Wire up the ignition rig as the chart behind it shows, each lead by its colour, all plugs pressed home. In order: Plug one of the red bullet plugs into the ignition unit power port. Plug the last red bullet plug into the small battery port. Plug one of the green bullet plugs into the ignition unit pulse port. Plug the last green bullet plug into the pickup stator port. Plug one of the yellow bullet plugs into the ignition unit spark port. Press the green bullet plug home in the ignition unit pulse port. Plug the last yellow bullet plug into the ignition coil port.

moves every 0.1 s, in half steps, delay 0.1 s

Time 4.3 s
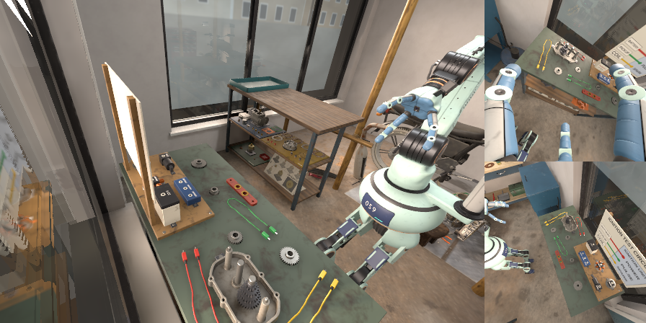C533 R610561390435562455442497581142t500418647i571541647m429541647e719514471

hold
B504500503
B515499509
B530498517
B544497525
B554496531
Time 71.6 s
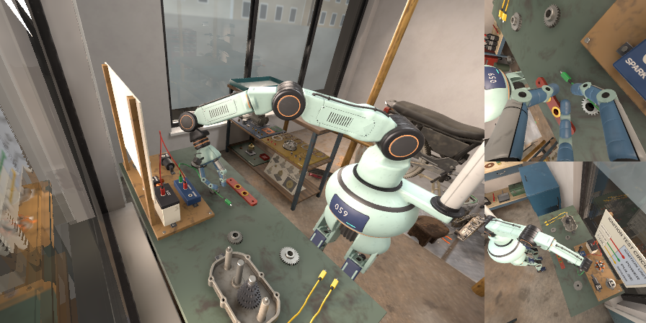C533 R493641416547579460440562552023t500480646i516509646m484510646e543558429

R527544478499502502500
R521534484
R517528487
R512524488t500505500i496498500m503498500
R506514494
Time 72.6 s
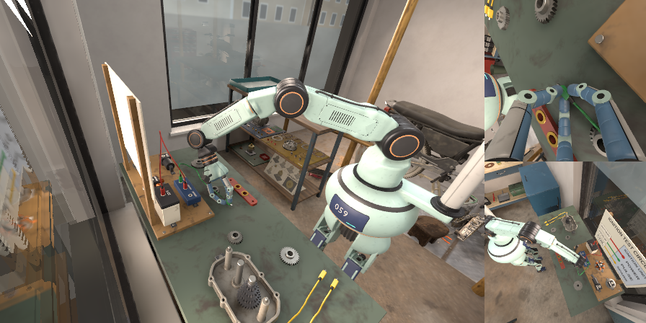C533 R500653410546579459441561552011t500487647i512505647m487505646e543556426

Rt500507496i489496494m510496495
Rt500511493i483492490m517493491
R500500500t500512493i482491489m518492490
R500494500
R500484500m517493490
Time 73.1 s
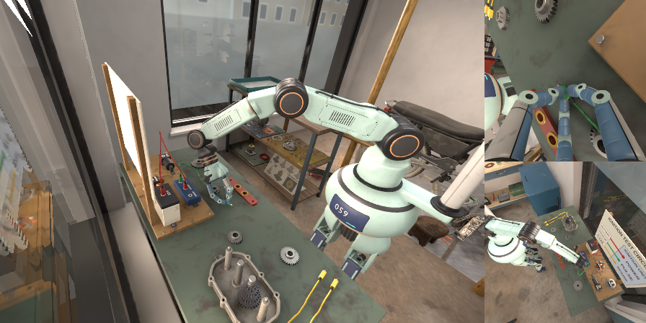C533 R500653410546579459441561552007t500491645i511504646m488505646e543556426

R500476500t500507496i482493489m518493489
R500468500t500503499i481495489
R500466500t500501500i480497489m519495489
R500480500
R500494500m520495489
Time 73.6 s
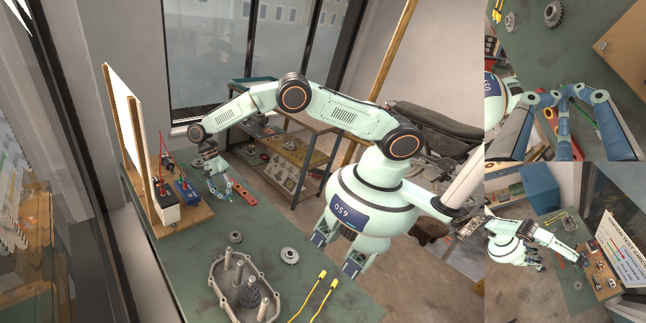C533 R500647410546579459441561552002t500496642i511501645m489503645e544551426

Rt500501500i479498489
Ri479499489m520496489
R500496500
R496480502499498502500t500500501i480499490
R488462512499496506500m520496489
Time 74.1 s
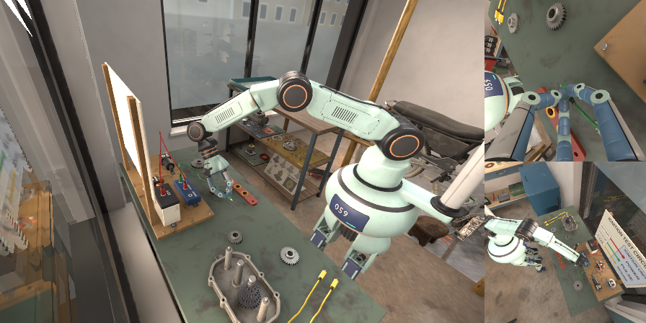C533 R500646410546579459441561552002t500496642i510502645m488504645e545550426

R472442532497490521500t500499501
R451432552493482535500i479499489
R438438563494474543500m520496488
R429452563495472548500t500499500i479500489
R425464553497472549500
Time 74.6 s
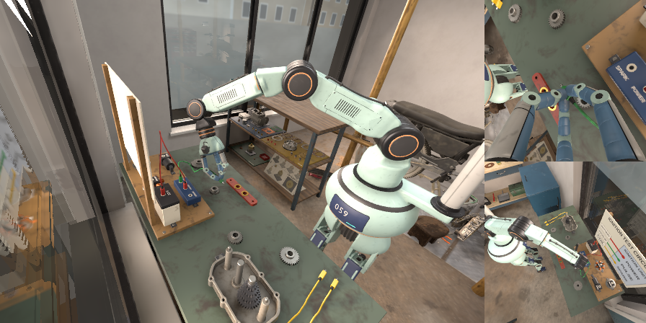C533 R489631420532586461421547540003t500496643i511503645m489504646e548542430

R423468548500470548500t500498501i478500489m521496488
R422474538502468548500
R417478530505468551500
R417482519507470551500t500507496i484493490m517493490
R418484510510470550500
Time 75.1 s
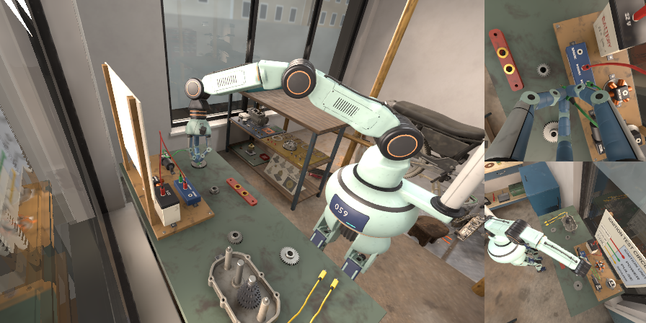C533 R467623431501594465401506513004t500494644i510503645m488504645e549542435

R416492497511470548500t500506496
R410498487516468549500i483495490
R409508473518470548500i482496490
R411518462519472546500t500504498
R420536458518476541500
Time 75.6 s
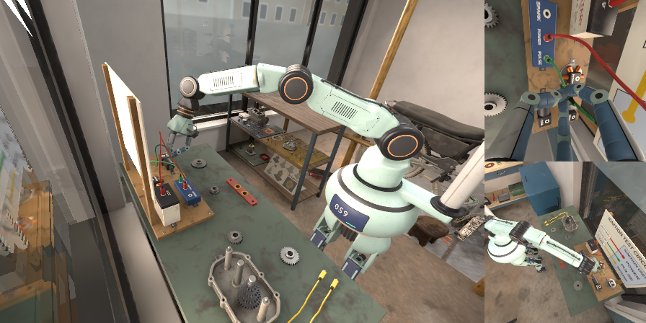C533 R443621430469591471409463483002t500496642i511501645m488503645e546547432

R437550461514482531500m518494490
R461544475508492518500t500506497i483495490
R480534486504498509500
R492518493m517493490
hold
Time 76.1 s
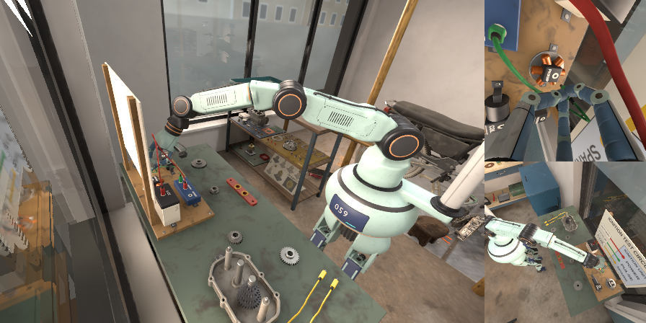C533 R429630422452584475423446466002t500496643i511502645m488504645e543558428

R501502498500500500500
hold
R500500500
hold
hold
R500512500499500502500
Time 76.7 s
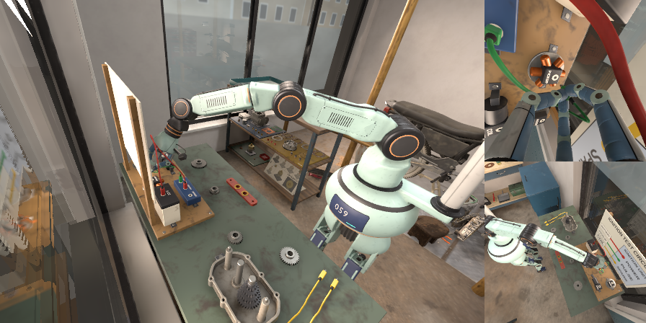C533 R428631422452584475423446466002t500496643i511502645m488503645e543559427

R501522503498500503500
R501524503
R500518500
R500514500
R500510500
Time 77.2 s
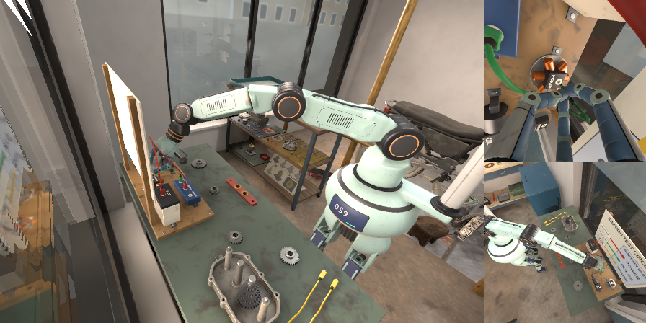C533 R428636422451583475424445466002t500496643i511502645m488503645e543560428

R500510500
R500510500
R500508500
hold
hold
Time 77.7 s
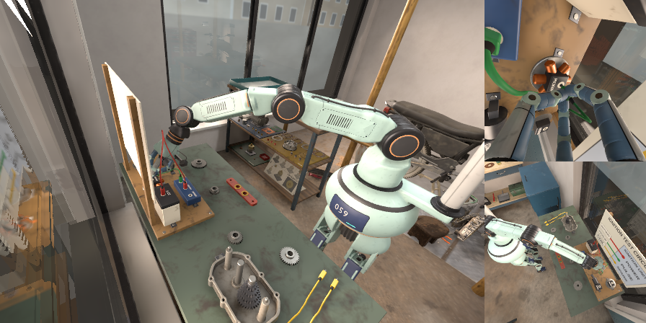C533 R428638422451583475424444466002t500496643i511502645m488503645e542561428

hold
R501508498500506500500t500507496i481493489m519492489
R501512498500512500500i480493489m520492488
R501512498500514500500
R499512497500510500500i480493488
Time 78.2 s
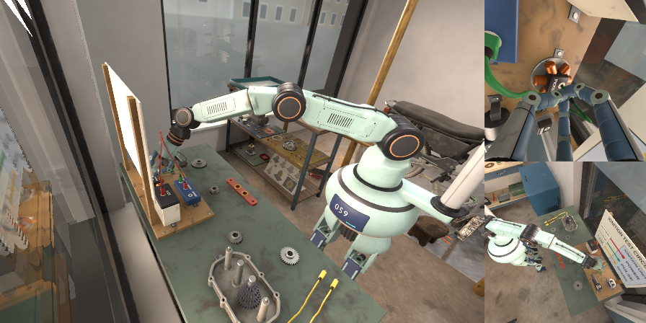C533 R429638422449583477423444470002t500497642i510502645m488504645e543559427

R498512499500498500500
R499512502499486497500
R499512502499488497500
hold
hold
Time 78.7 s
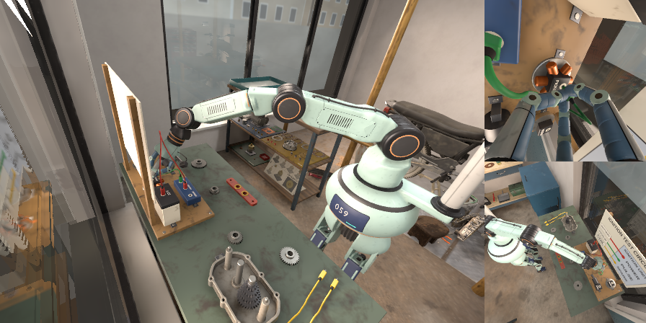C533 R429639422450583475423444468001t500497642i510502645m488504645e542561428

hold
R498504499501498498500
R498498499501496498500t500501498i486496492m515494492
R496498500t500492502i497502498m504500498
R497498501t500486504i505506501m497505501
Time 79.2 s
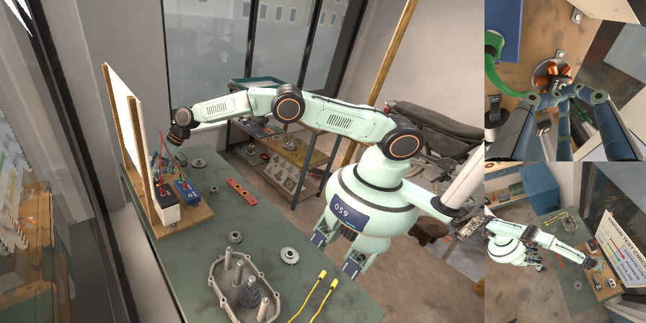C533 R429639422451583474424445467002t500496642i510501645m488504645e542561428

R497494498t500486505i506507502m496506502
R493490496i505508502m496506501
R489488496t500497501i503505501
R490488497i500502500m499501500
R495494497i499500500m500499500
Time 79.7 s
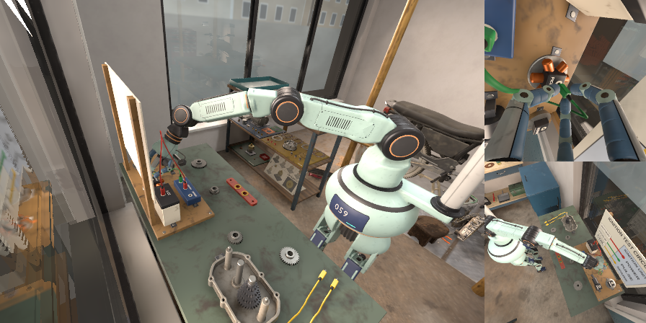C533 R427637421451583474424445466021t500482647i516509647m484510647e542564428

Ri499499500
hold
Rt500505500i496497500m504497500
hold
Rt500505500i496497500m505498500
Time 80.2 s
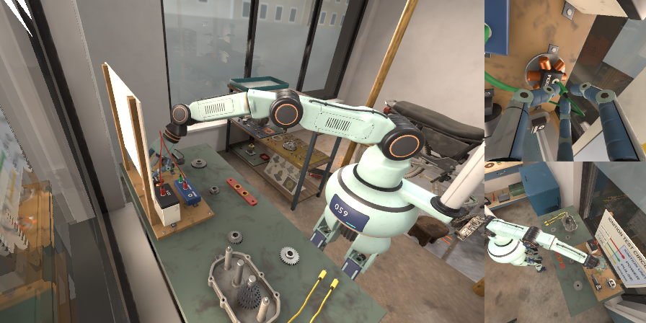C533 R426636421451583474424445466019t500483647i515509647m484509647e542565427

Rt500500499i495497500m505498500
Rt500499499i495497500m505498500
Ri495497500m505497500
R500500500t500506498i493496496m507496496
Rt500508498i492496495m507496495
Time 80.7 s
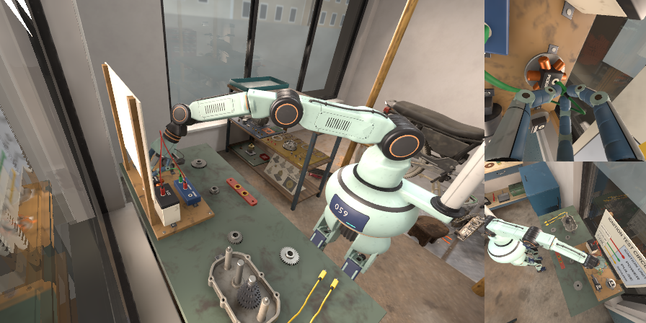C533 R426636421451583474424445466010t500484646i510505648m490506648e542565427

Rm507496495
Rt500506498m507496496
hold
Rt500506497i491495495m509495495
R500504500t500507497
Rt500508497i489494494m511494494
R502506501t500508496i488493493m512493493
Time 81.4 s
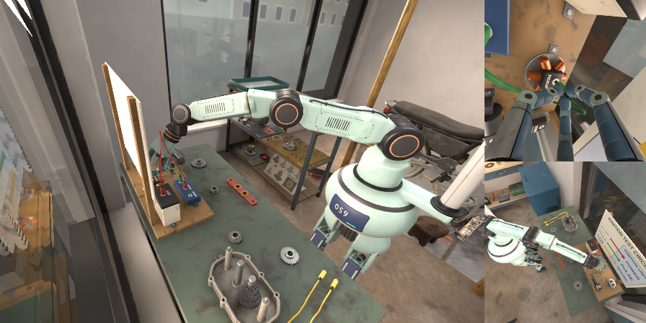C533 R427636421451583474424445466006t500488646i509505647m491506647e542565428

R503510502t500509496i487492492m513492492
R503516502t500510495i486492491m514491491
R503518502t500510495i485491490m515490490
R505522503t500506497i490493494m510493494
R505522503t500503499i493494496m507494496
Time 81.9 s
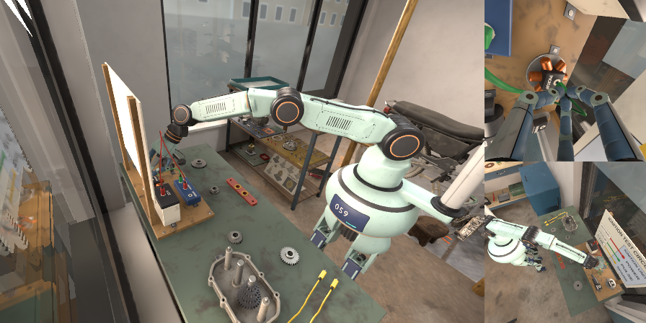C533 R427636421450583474424444466005t500490645i509507647m491507647e542563428

R505522503
R506520501
hold
R502514501
R500514500
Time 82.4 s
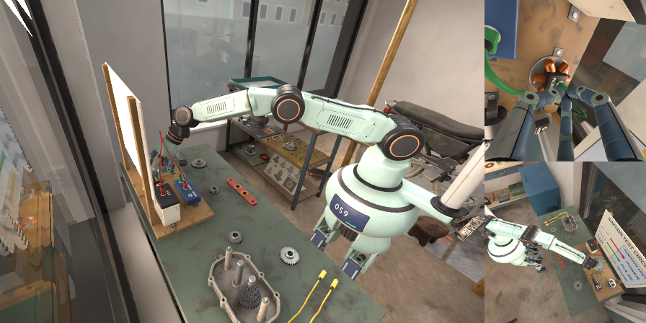C533 R428637422450583474424444466006t500491645i509508647m491507647e542561428

hold
R500514500
hold
hold
R498506499
R497498501m507494496
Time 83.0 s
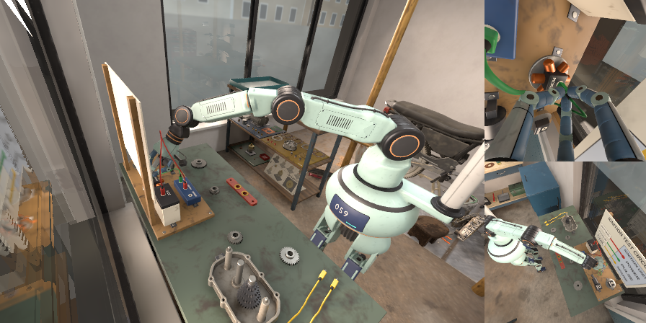C533 R428637422450583474424444466006t500491645i509507647m491507647e542562428

R497496501t500500499i496496497m504496497
Rt500496500i501500499m498500499
Rt500494500i505503500m495503500
Rt500494501i506504500m494504501
Rm495503501
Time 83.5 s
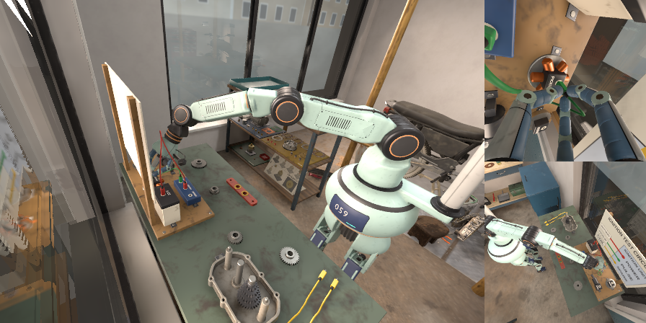C533 R427637422451583474424445466010t500486646i511506646m489506646e542563428

hold
R502500501i501500500m499500500
R502498501
R502494501
R504492500
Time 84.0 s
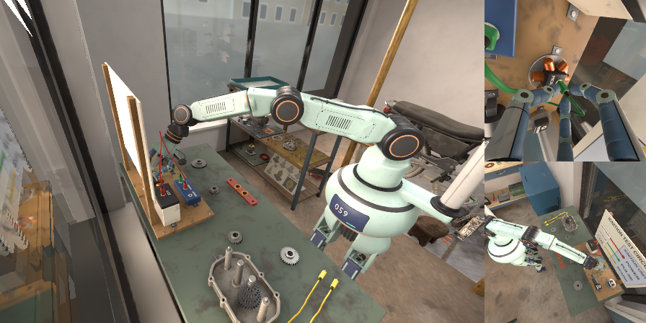C533 R428636422451583474424445466020t500482647i516509646m485509647e542562428

R510490503i499500500
R514486508t500498500i501501500m499501500
R524480514501498498500
R539476520500498496500
R566472525498494487500m499501500
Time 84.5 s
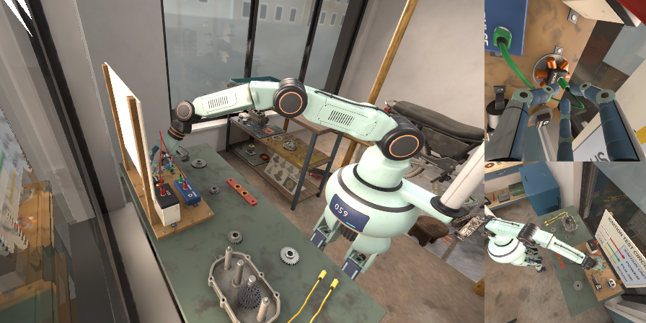C533 R431633424451583474424445466022t500481647i516509646m484509647e544554428

R593470524496490479500
R606474513496486475500
R613478497497486473500
R610484479499486469500
R608488466500484468500
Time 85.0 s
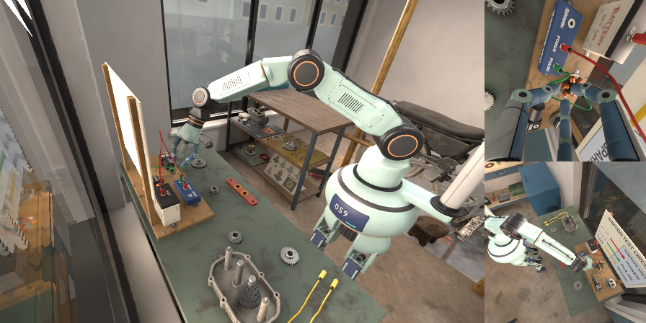C533 R455626428468590469419457460023t500480647i517510647m483510647e553533431

R603492454503484467500
R604492445505486468500t500496501
R599492437508486467500
R591496431510486467500
R583498426512486468500
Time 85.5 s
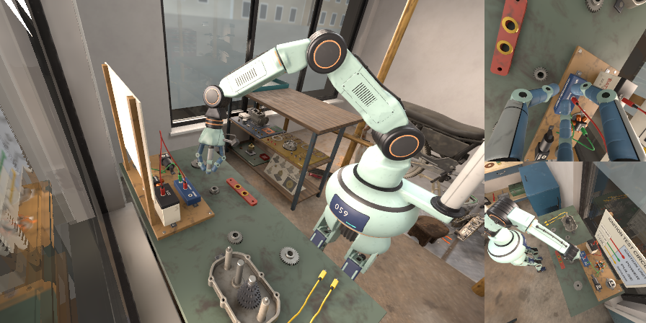C533 R484624416497595470417481448023t500480647i517510647m483510647e560520424

R581498420513486470500
R581500417514488471500
R578500414519488472500
R573502411521486473500
R570502409520486474500
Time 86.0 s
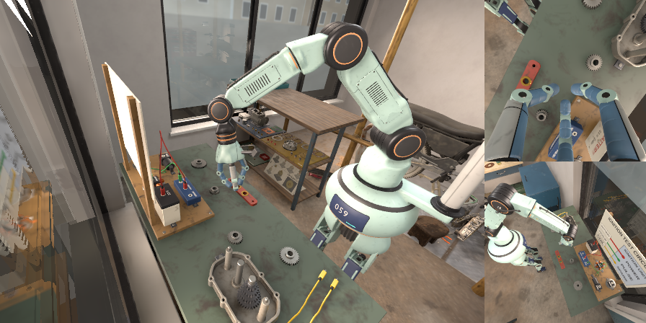C533 R507624395525596485422511438023t500480647i517510647m483510647e564515409

R571504407520488477500
R569504406523488481500
R568506403524488482500
R565508404523488484500
R564508406524488486500
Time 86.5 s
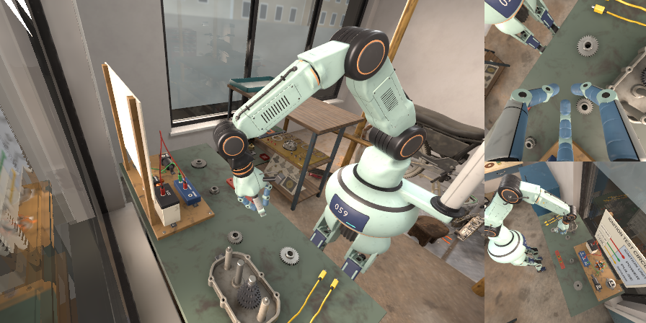C533 R527624371543590509434538435023t500480647i517510647m483510647e567518390

R564510403526488487500
R565512401525490489500
R565516404524490491500
R567520405526488492500
R567526409525488494500
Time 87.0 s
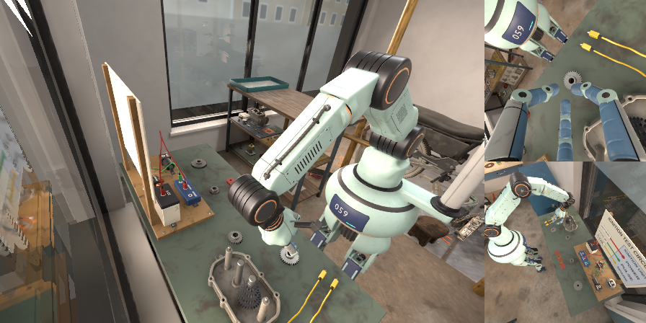C533 R546627346550580534446559440023t500480647i517510647m483510647e571527369

R562538425521490496500
R554542448518492497500
R538538474
R523528493503500499500
R508516502
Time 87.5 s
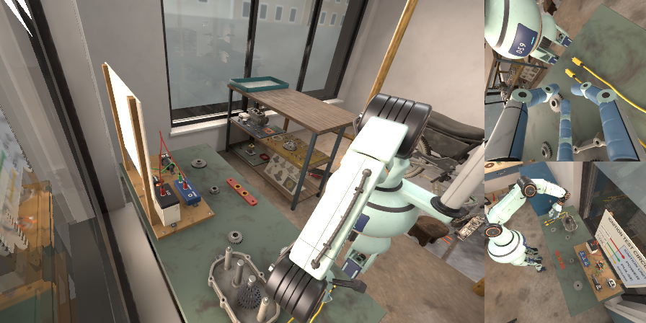C533 R561636329548570553453571448023t500480647i517510647m483510647e576542352

hold
hold
hold
R512516512
R523532525
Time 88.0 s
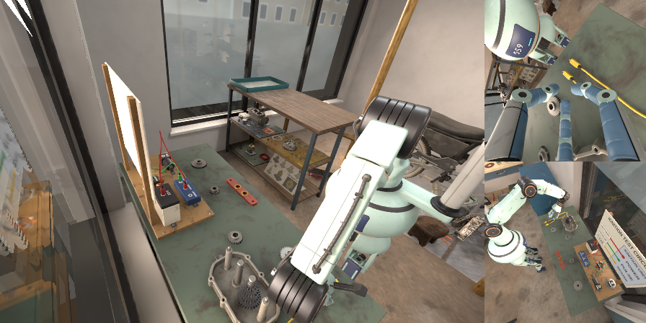C533 R562638330549570552453571448023t500480647i517510647m483510647e576543351

R528542531499500502500
R527546532
R525540529
R522532522
R518526517
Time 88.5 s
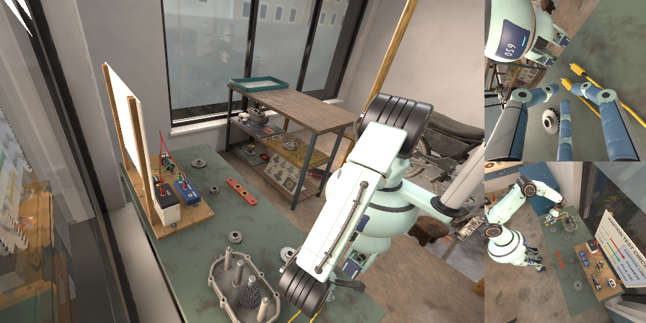C533 R569648337548570552452571448023t500480647i517510647m483510647e577542352

R514522513t500505500i496498500m505497500
R506514506
Rt500505500i496498500
R499504502t500505500i496498500m505498500
R499504502t500505500i500501500m501501500
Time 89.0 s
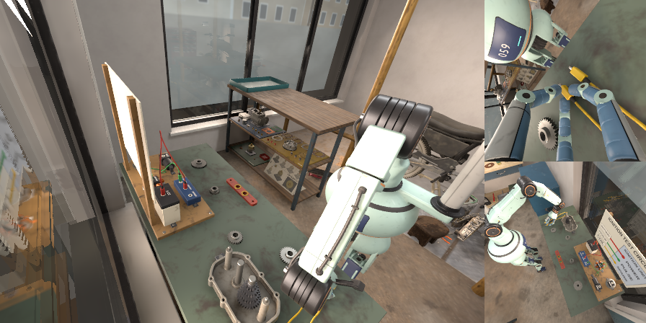C533 R571653340548571552452571448014t500485647i514507646m487506647e577542352

R502504501t500505500
R502504501t500505500
Rt500503500
Rt500504497i493498497m507498497
R500500500t500509494i487495494m514494493
R500494500t500513492i482492490m519491489
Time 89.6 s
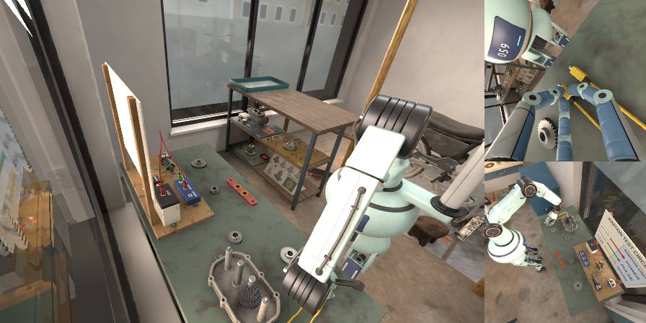C533 R571653340548571552452571448009t500491647i513505646m488505646e577542352

R500482500
R500474500t500508496
R500468500i482493489
R500468500t500506496
R500478500m518493489
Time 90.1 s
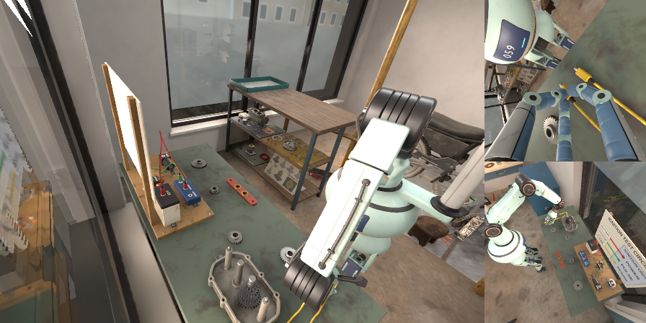C533 R571648340548571552452571448003t500495644i512505645m489504646e578539353

Ri482493490
hold
hold
R498482508502500501500
R492460521502502504500t500506497i481494489m519494488
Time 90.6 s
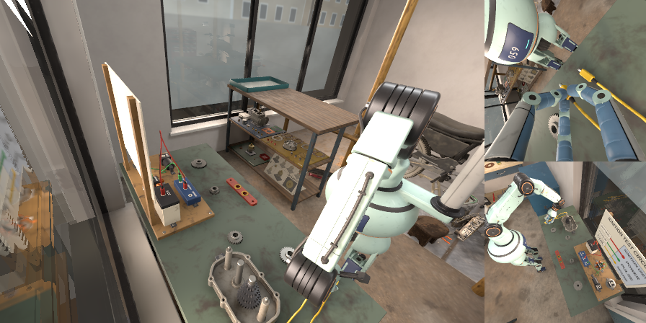C533 R571646340548571552452571448003t500495644i512505645m489504645e578537353

R483442548502506513500
R476432576506508522500
R470430591507510527500
R467438596507512527500
R462444601508512530500
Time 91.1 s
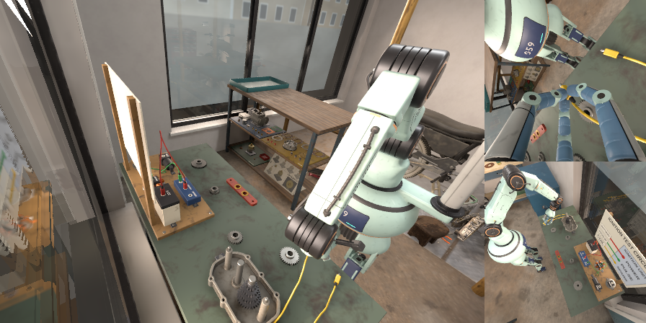C533 R566631355541576551439564453003t500495644i512505645m490504645e581519365

R461450602508514530500t500505498i480495489m520495489
R459454601507514532500
R457456602508514535500
R456460604507514536500i481495489
R454462603505516535500t500504498m520494488
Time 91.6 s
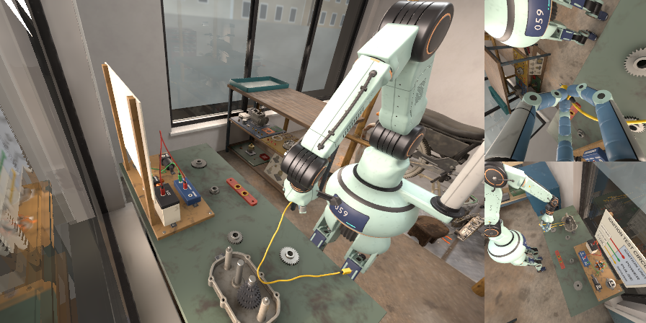C533 R554618382525582551418546466003t500496644i512505645m489505646e588502385

R451464603505516535500
R448468601504516537500i480495489
R443472601501516538500m521495488
R441474600499516537500
R435478599498516538500t500503498
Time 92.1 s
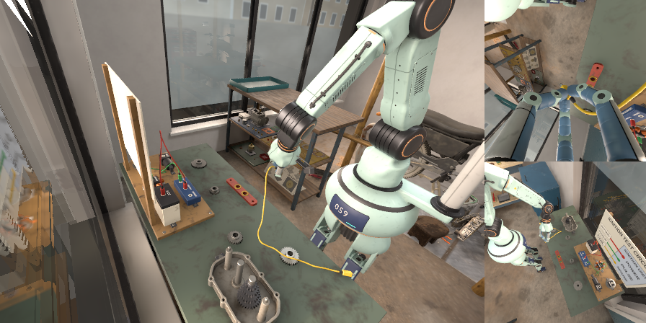C533 R540609410505587550403516480003t500496644i512505645m490505646e595493400

R430480596497518540500m520495488
R425486588496518539500
R416490585495518541500t500503499
R408500571493516540500i480496488
R398508556487516541500t500502499
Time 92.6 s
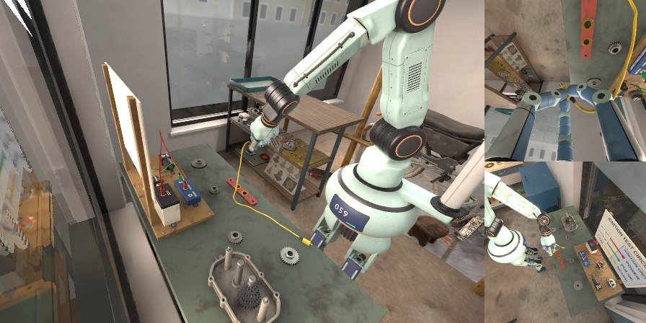C533 R520604434482587546402481497004t500495644i512505645m490505646e595492410

R393518525486516540500
R391528496485516538500m521495488
R397538463484514535500i479496488
R408542439485512530500
R421544421485510526500
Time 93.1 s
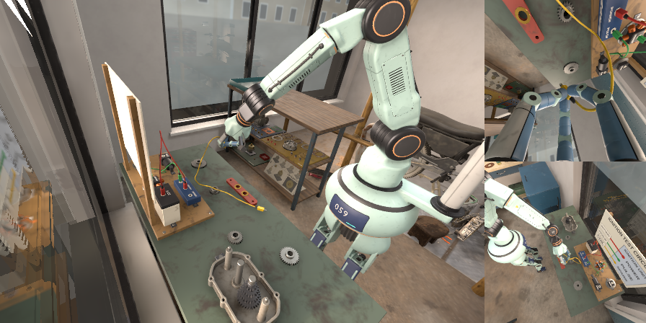C533 R492610438461583539414452517004t500495644i512505645m490505646e581500413

R431546411484508523500m521495487
R441548407486506520500
R448550407485506517500
R455554414487504514500
R464554428491502511500t500501500
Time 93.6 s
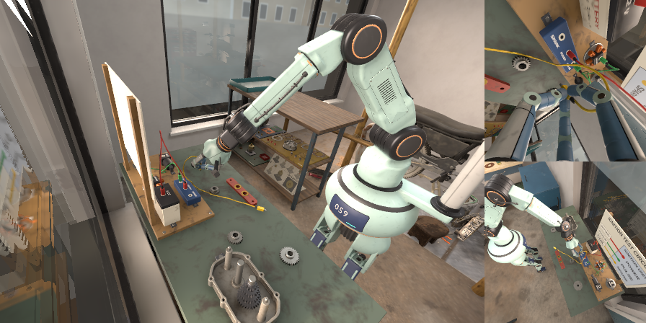C533 R474622414449580532426440531004t500495644i512505645m490505646e568512404

R473544454493502508500
R484532479
R494516494
hold
Rm522495487
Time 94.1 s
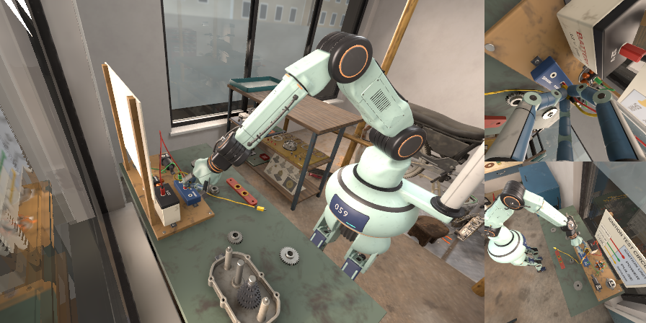C533 R468633404446579529430438536004t500495644i512505645m490505646e562520398

hold
R500502500
R501512498
R503522499498500499500
R503524499
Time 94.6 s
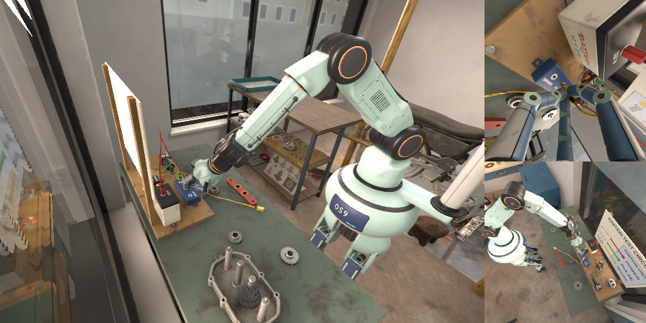C533 R469634403445579529430438536004t500495644i512505645m490505646e561521398

R500522500
R500516500
R500510500
R500508500
R500510500
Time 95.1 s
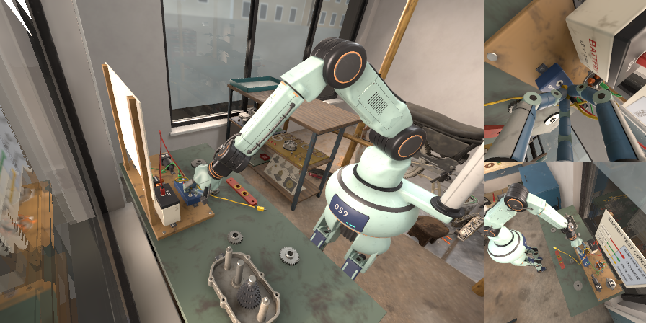C533 R469639403446579528430439536004t500495644i512505645m490505646e559524398

R500508500
hold
hold
R498508499500506500500t500502499i477495486m523495486
R498510499500512500500i476495485m524494485
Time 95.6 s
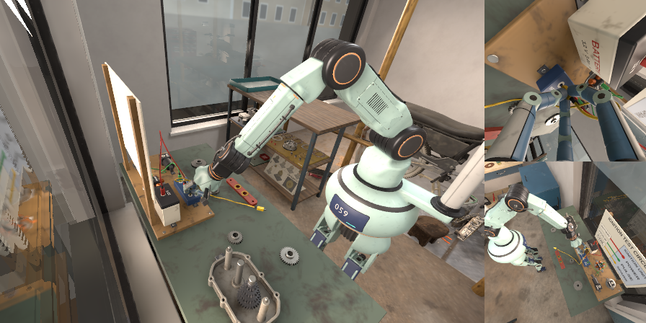C533 R469640403446579529430439536004t500495644i512505645m490505646e559524398

R499510497500514500500i476495486
R499512497500512500500
R500512500500498500500
R500510504500486500500m524494484
R500510504498488499500
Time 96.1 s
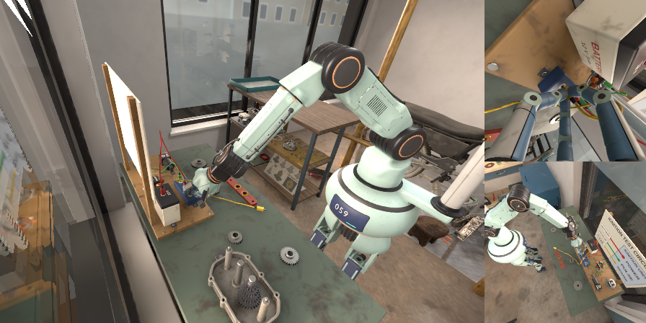C533 R469641403446578532432438540003t500496644i511506645m490506645e558526396

Ri476494485
hold
hold
R497504501499498497500i487496494m513496494
R497498501499496497500t500499500i500500501m501500500
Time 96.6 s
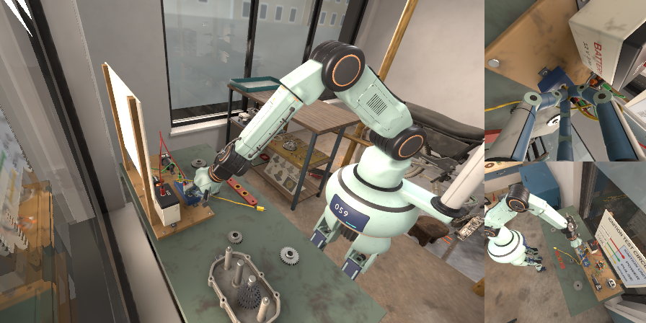C533 R469641403445579529431438537003t500496644i511506645m490506645e558525397

R496498500t500498500i502501500m498501500
R497498501501498498500t500496500i503502500m497502500
R496494502t500495500i503502499m497502499
R493490505
R490488506t500494501i501501500m499501500
